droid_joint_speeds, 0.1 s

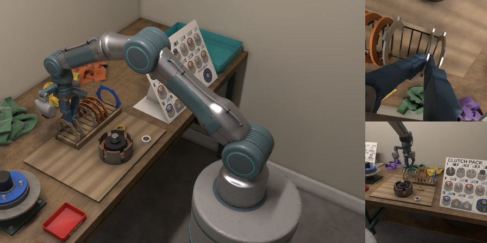R joints -18 50 70 0 59 2, 680 217 114, 0 0 -100, -27 96 0, 2. Torso joints 167. Base. Camera -407 745 1108, 52 -55 -65, -69 -72 5

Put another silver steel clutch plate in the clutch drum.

[0.00, -0.05, -0.01, 0.00, 0.06, 0.00, 1.00, 0.000, 0.000, 0.000, 0.00]
